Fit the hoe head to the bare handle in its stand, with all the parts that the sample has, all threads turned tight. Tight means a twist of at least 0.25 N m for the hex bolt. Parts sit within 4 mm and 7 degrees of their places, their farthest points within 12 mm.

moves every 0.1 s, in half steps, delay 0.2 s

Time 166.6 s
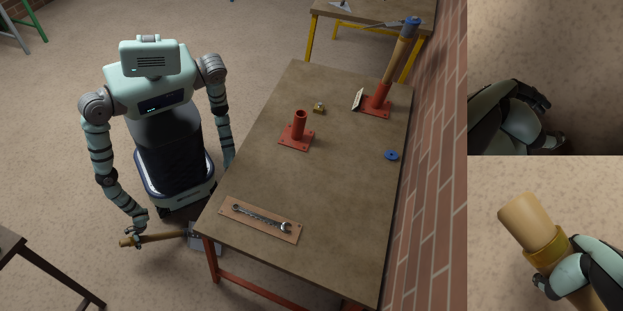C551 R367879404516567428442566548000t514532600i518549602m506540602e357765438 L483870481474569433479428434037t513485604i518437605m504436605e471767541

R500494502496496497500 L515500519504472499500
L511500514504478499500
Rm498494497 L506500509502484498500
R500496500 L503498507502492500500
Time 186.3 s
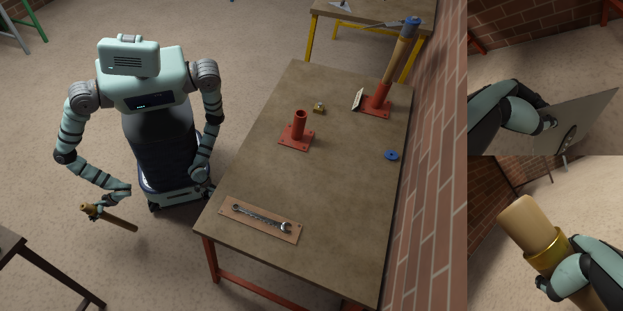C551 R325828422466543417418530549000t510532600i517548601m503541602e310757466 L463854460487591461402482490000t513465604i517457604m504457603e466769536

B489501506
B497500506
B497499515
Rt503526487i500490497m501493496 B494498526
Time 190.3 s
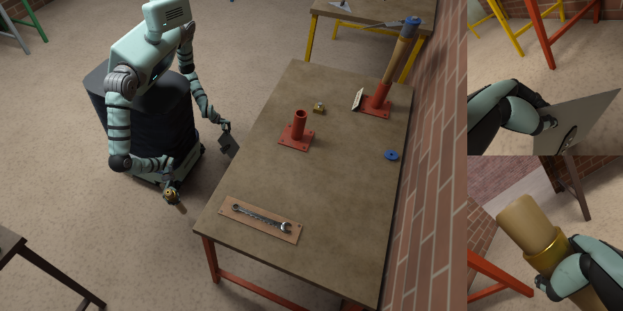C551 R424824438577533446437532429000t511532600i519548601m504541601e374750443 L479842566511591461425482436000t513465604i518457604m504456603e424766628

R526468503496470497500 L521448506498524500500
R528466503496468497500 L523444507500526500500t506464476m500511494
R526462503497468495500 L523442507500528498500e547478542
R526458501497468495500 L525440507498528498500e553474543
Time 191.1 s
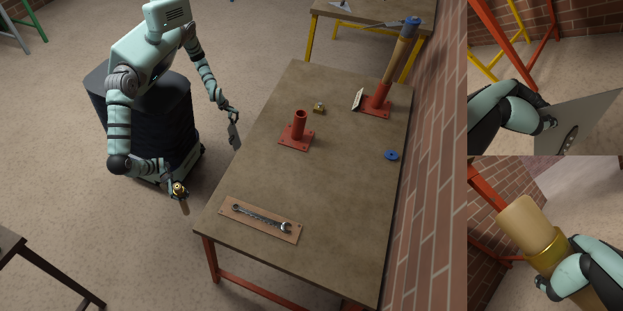C551 R437810441596524487480529406000t511532600i519548601m504540601e380736431 L490821568495591460406483471000t513465604i518457604m504456604e441756646

R528444501497468495500 L527430507498530500500e570446536
R528440501494468497500 L527428507500530500500e573440531
R528438501494468497500 L527428507500532500500e572434528
R526436501496468497500 L527426505500532500500e569428524
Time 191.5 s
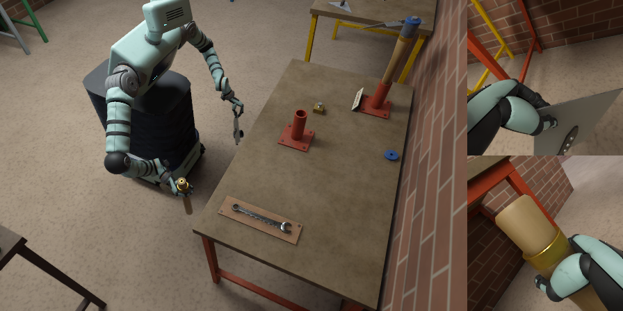C551 R443799442597521510504526404000t511533600i519548601m504540601e383724425 L495808569486591462402483494000t513465604i518457604m504456604e455745655

R528434501497468495500 L525426507500530500500e566422519
R529430499495468495500 L525424507498530500500e562416516
R528430501494468497500 L525424507498530502500e557414511
R530428502494468497500 L524422505500528500500e552412506
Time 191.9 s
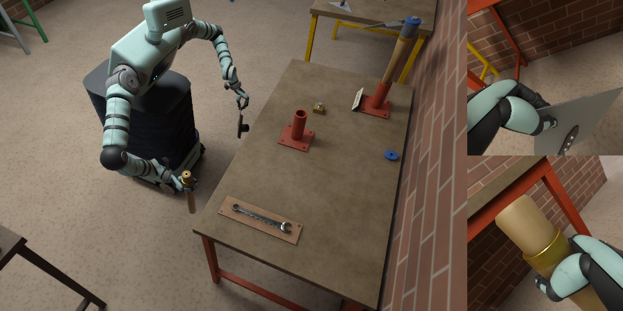C551 R450786443593518533528522407000t511532600i519548601m504540601e384710421 L501794571477592467403483518000t513465604i518457604m504456604e469728660

R529424499497468495500t506526487m500494498 L524422505500528500500e547410501
R529422499497468495500 L521422506500528500500e537412497
R528422501494470497500 L519422506498526500500e530412494
R524420501494474497500 L517424505498526500500e522422492
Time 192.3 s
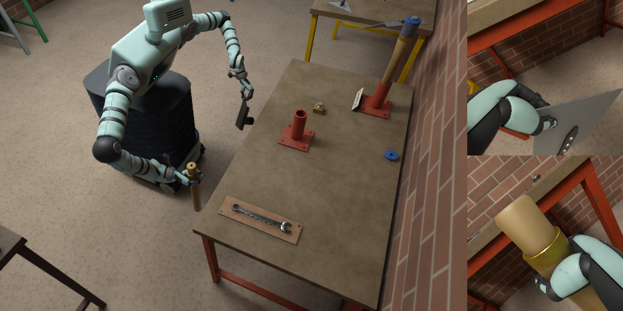C551 R456771444583517554551518416000t511532600i519548601m504541602e382696419 L506779572470591473410482540000t513465604i518457604m504456604e478709661

R520420500496476497500 L518426503500524500500e518430489
R520420500496478497500 L516426503500522500500
R520420502496480497500 L513426505500522500500
R518420501496480497500 L509428504500520500500
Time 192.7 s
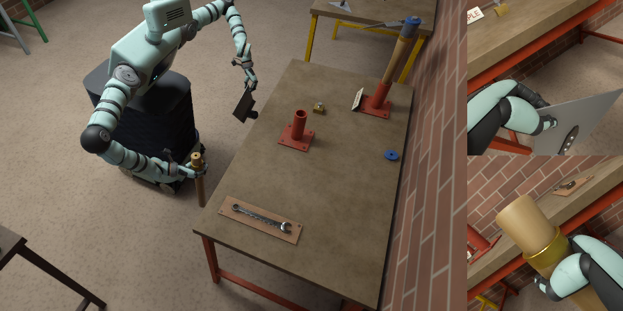C551 R462755445571517568567514427000t512532600i519548601m504541602e376684420 L510764572465591479419482557000t513465604i518457604m504456604e481692660

R516420501496482497500 L508428502500518500500
R512422500496486497500 L506430503500518502500
R508422500498488498500 L504432503500516502500
R506424501498492498500 L502434502498514500500
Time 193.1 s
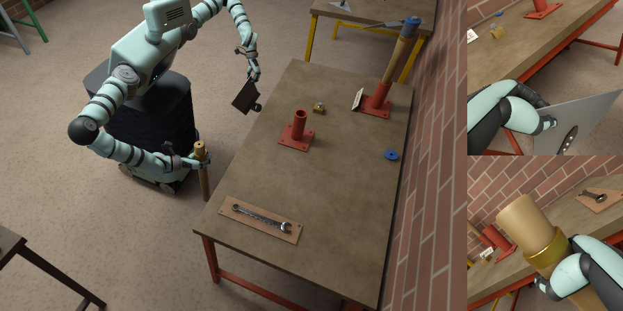C551 R466739446561517577577511437000t512532600i519548601m504541602e369678422 L512751573463592485429482568000t513465604i518457604m504456604e481682659

R506426501498494500500 L500436502498512500500
R504428501498492500500 L500438502500510500500
R502430500 L500440502500510500500
R502434500498496500500 L497442504500510500500
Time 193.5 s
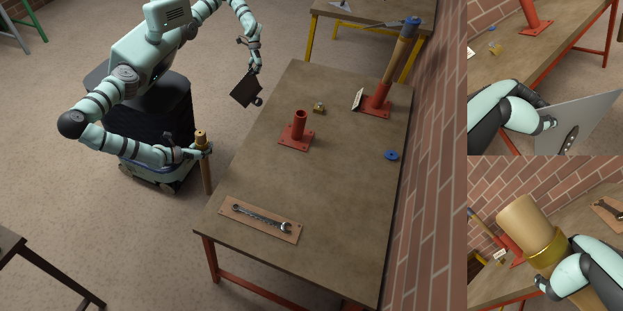C551 R468723446556517581581510442000t512532600i519548601m504541602e362674424 L513738573461591489437483575000t513465604i518457604m504456604e480676659

R500436502 L497444504500508500500t507464476m500510495
R496438501 L497446504500508500500
R496442501e489498506 L497452506500508500500
R498446502e489500504 L497454506500508500500
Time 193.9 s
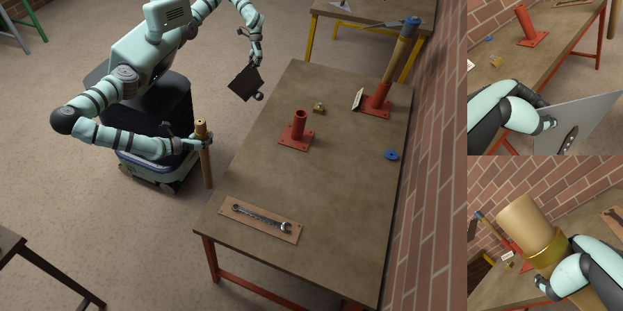C551 R468710446554517583582510444000t512532600i519548601m504541602e357671427 L513728573461592492442482580000t513465604i518457604m502456604e479673658

R498450502 L497456504500506500500
R496454501 L495458503500506500500
R496458501 L495464503500506500500
R496462501e503484505 L497466504500504500500
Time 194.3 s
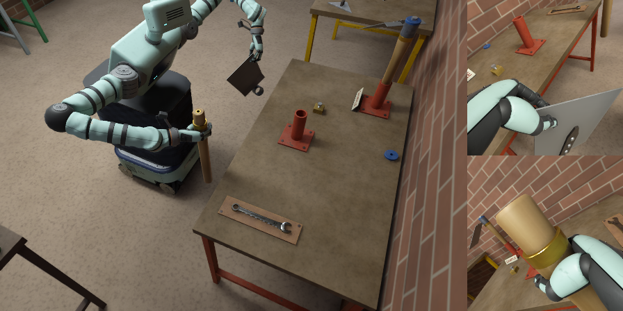C551 R468699446554517583582510444000t512532600i519548601m504541602e354670429 L513720573460591494447482583000t513465604i518457604m501456604e479673658

R496466501t503526487i499491497m500493496 L497470506500504500500
R496470501 L495472505500504500500
R496474501m501494497 L495474505
R496480501m501497499 L497478506500502500500
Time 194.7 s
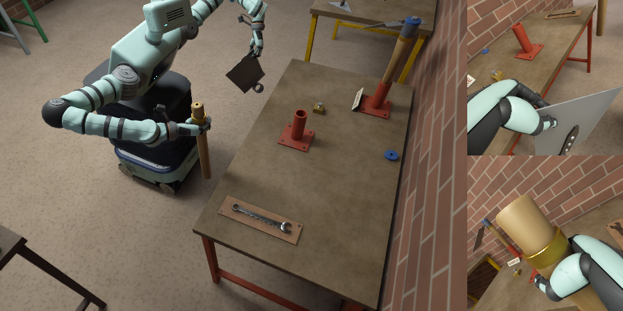C551 R468693446554517583582510444000t512532600i519548601m503540602e353668430 L513716572460591495450482585000t513465604i518457604m501456604e480674658

R496486501 L497482506
R496490501m500493496
R496492501m501493497 L495488503
Rm501495498e509492498
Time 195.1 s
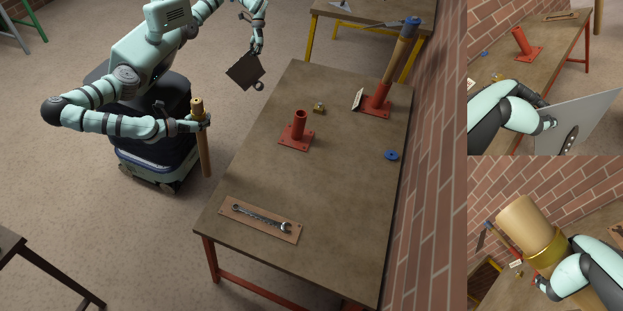C551 R468689446554517583582510444000t511533600i519549601m503541602e353667431 L513713573460591496451482585000t513465604i518457604m501456604e481675657

hold
Rm500493496
hold
R493484503498500500500t505526487m501495498e506486499 L495478505498500500500e506506499
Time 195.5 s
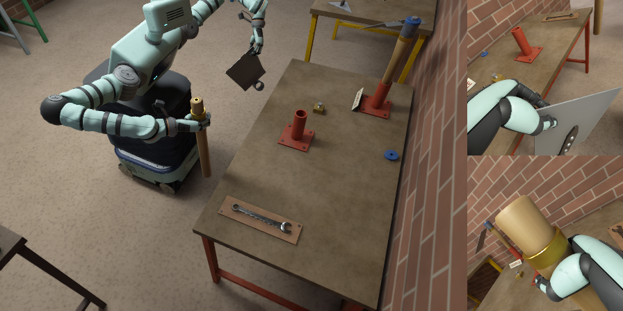C551 R468689446554517583582510444000t511533600i519548601m503541602e353666431 L513713572460591496451482585000t513465604i518457604m501456604e481675657

R491466504498500498500m502497500e506464501 L495462507e506500501
R489452504e506450499 L492448509498500498500e508494500
R491446504496500499500m501494497e507448497 L493440507t506464476i498523486m503511494e509490496
R493444503m500491495e505454495 L495436505e510486492
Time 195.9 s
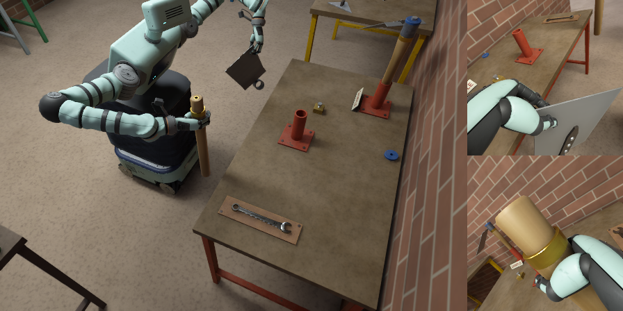C551 R468684446554516583583509444000t511533600i519549601m504541602e353658432 L513708573460592495451483586000t513465604i518457604m501456604e480672658

R496448501e503462493 L497442504e508482491
R496454499e503468493 L498450502e506476491
R494462501m499490494e502476492 L498456502500500498500e504476491
R494466501e502480490 L498458502e504478491
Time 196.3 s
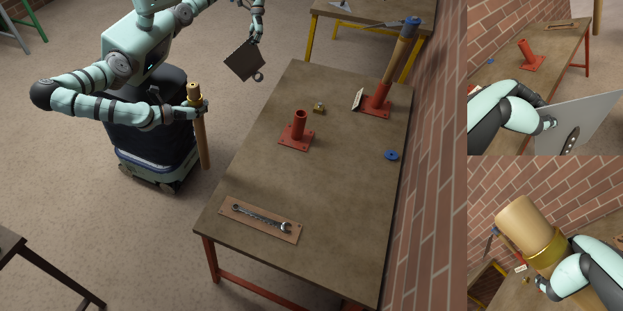C551 R468672447554517583583508444000t511533600i519548601m506541602e352648431 L512697573460592495451483586000t513465604i517457604m505456604e481666657

R494458501e500478490 L498452502e502472490
R492456500m500495498e500478492 L496448501500500500500e502464490
R491460502m501497499e501480494 L497454504e502466488
R494466501e503480494 L498458502e502472488
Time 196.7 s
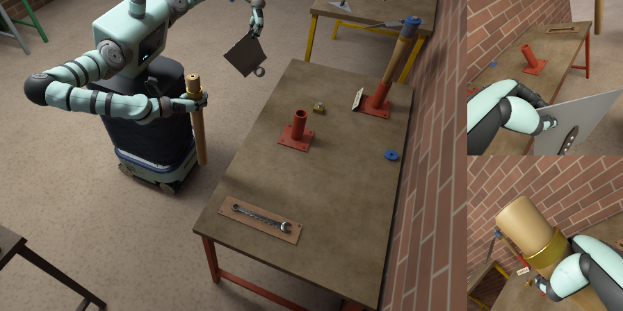C551 R468664446554516583583508444000t511533600i518548601m503539601e352642430 L512688573461592495451484586000t513465604i517457604m505456604e480659657

R496464501500500502500e505472497 L500456500e500468488
R496464501m500493496e507466497 L500458500500500500500e500464488
R496474501e509468498 L498468502e500468488
Re511480498 L498480502502500502500e502482488
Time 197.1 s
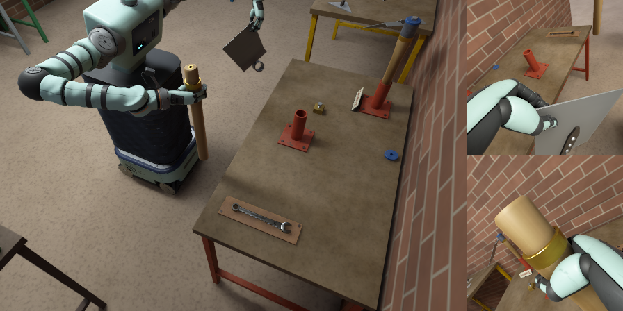C551 R468657446554516583583509445000t511533600i519548601m504541602e352636430 L512681573460592495451483586000t513465604i517457604m505456604e479651655

R496498501500500502500m501495498 L500490502
hold
hold
R494490501m500492496 L498484502
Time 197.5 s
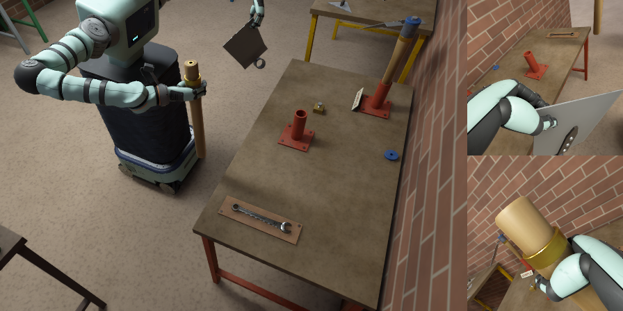C551 R468656446553516583583510445000t511533600i519548601m504541601e353634429 L512680573459591496452482586000t513465604i517457604m505456604e479649655

hold
B501498500
Rm501495498 B505494499
B510487498
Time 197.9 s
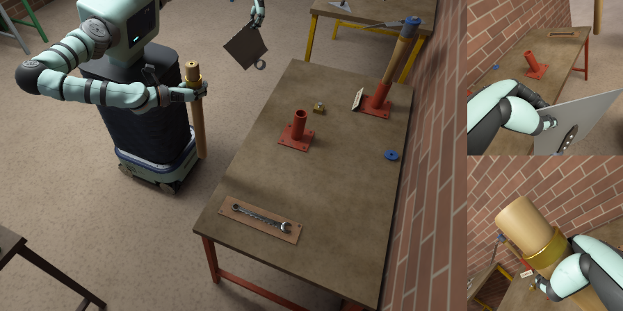C551 R468655446554516583583509445000t511533600i519548601m503540601e353633429 L513679573459591496452482586000t513465604i517457604m505456604e479649654

R497498495 B515480497
Rm500492496 B520473496
B525467495
B529462495
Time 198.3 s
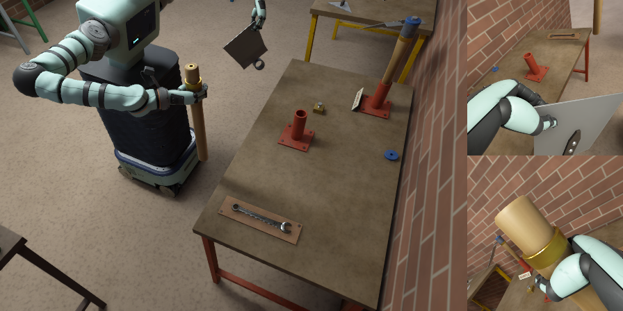C551 R470655438554516582582509444000t511533600i519548601m505541602e354634419 L515679564459591496452482586000t513465604i517456604m505456604e482649643

Rt505526487m501495498 B532457494
B535453493
B537450493
Rm500492496 B539447492
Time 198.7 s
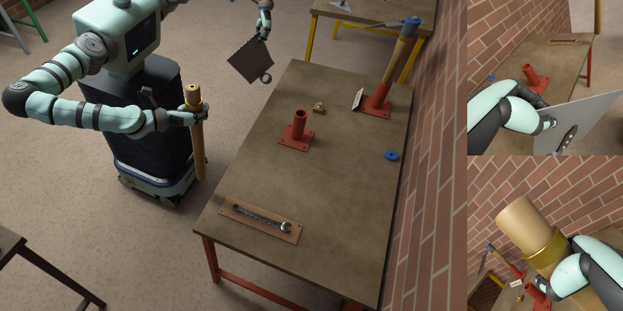C551 R472655414556516582581510443000t511533600i518548601m504540602e356633396 L519679539459591497454482587000t513465604i517457604m505456604e487649618

B540446492
B541446492
B541446492
B540447492
